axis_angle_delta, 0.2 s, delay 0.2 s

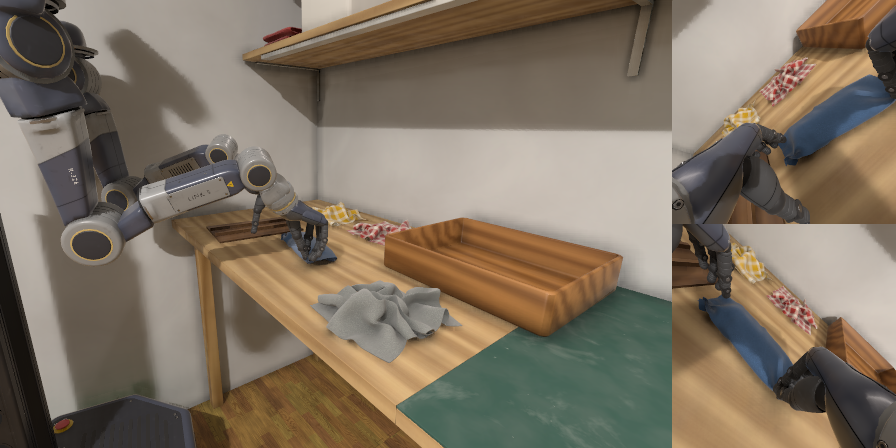R 517 -181 789, 4 1 -100, 97 25 4, 0, tips 13 46 124, 22 50 126, 3 52 126, -13 47 121, -28 49 109. L 509 21 803, 3 -1 -100, -100 1 -4, 96, tips 16 10 124, 24 -100 126, 3 -103 127, -13 -97 123, -28 -92 108. Base. Camera 226 -893 1070, 44 86 -27, 89 -46 1

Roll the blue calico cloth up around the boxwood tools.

right position: 0.0 0.0 0.0; thumb: 0.4 1.6 -0.6; index: -0.1 -0.9 -0.4; middle: 0.1 -0.7 -0.3; ring: 0.0 0.0 0.0; little: 0.0 0.0 0.0
left position: 0.1 0.1 0.0; gripper: 8.2; thumb: -0.1 -1.5 0.1; index: -0.3 0.7 -0.1; middle: 0.1 0.8 -0.1; ring: 0.1 0.4 -0.1; little: 0.0 0.0 0.0
